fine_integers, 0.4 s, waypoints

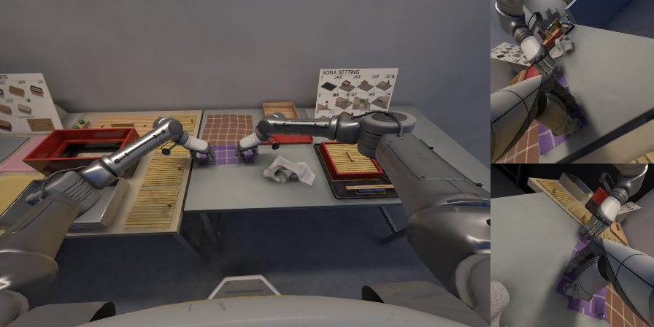R 670 -41 836, 6 0 -100, 0 100 0, 22, tips 15 31 134, 25 69 135, 7 69 135, -12 70 131. L 662 165 836, 5 0 -100, 0 100 0, 19, tips 16 -33 134, 25 -69 135, 7 -68 135, -11 -69 131. Base. Head -3 50. Camera 131 -4 1452, 64 -3 -77, -5 -100 0
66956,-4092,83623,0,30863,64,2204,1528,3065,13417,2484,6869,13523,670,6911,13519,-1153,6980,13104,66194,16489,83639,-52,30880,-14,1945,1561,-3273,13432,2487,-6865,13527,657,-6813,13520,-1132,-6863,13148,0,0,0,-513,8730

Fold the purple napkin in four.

67005,-3413,83213,-1,30877,-1,863,1657,3641,13416,2478,6188,13529,678,6128,13514,-1152,6342,13104,66257,15819,83230,-51,30918,-8,585,1676,-3869,13439,2489,-6112,13514,651,-5998,13517,-1131,-5972,13152,12,73,1,-497,8729
